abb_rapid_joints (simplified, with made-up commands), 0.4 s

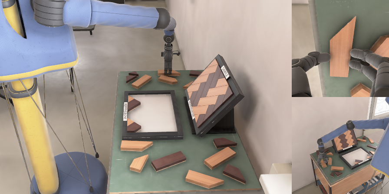R joints 78 -5 -111 55 -66 1 -95, 829 184 37, 0 1 -100, -37 -93 -1, 45, tips 0 -35 159, 15 33 160, -15 33 160. Torso joints 845. Base. Camera 19 -1576 1094, 28 78 -55, 94 -34 0
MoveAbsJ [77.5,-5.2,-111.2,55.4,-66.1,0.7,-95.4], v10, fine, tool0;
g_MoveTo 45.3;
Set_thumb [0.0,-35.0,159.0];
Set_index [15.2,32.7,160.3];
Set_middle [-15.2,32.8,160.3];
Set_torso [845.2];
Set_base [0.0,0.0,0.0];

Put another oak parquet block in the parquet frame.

MoveAbsJ [78.0,-5.0,-110.9,56.1,-66.5,0.7,-95.1], v10, fine, tool0;
g_MoveTo 30.1;
Set_thumb [0.0,-29.1,155.8];
Set_index [15.2,27.6,158.2];
Set_middle [-15.2,27.7,158.3];
